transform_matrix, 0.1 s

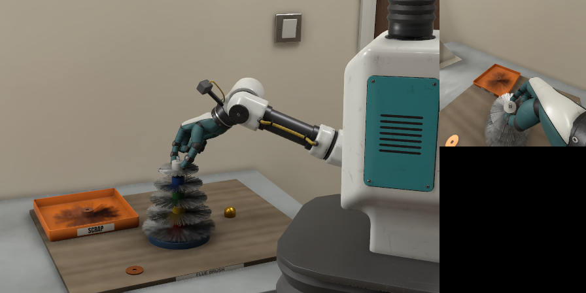R 535 -399 960, 30 43 -85, 81 -58 0, 16, tips 14 24 124, 15 66 126, 7 44 68, -10 42 60, -22 40 54. Base. Camera -97 1001 1468, 34 -89 -29, -93 -36 0
matrix: 0.494 0.814 0.305 0.535 0.690 -0.581 0.432 -0.399 0.529 -0.004 -0.849 0.960; gripper: 0.016; thumb: 0.014 0.024 0.124; index: 0.015 0.066 0.126; middle: 0.007 0.044 0.068; ring: -0.010 0.042 0.060; little: -0.022 0.040 0.054
base: 0.000 0.000 0.000

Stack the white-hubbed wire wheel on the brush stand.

matrix: 0.494 0.814 0.305 0.535 0.690 -0.581 0.432 -0.398 0.529 -0.003 -0.849 0.973; gripper: 0.024; thumb: 0.014 0.017 0.124; index: 0.015 0.073 0.125; middle: 0.007 0.044 0.069; ring: -0.010 0.042 0.061; little: -0.022 0.040 0.055
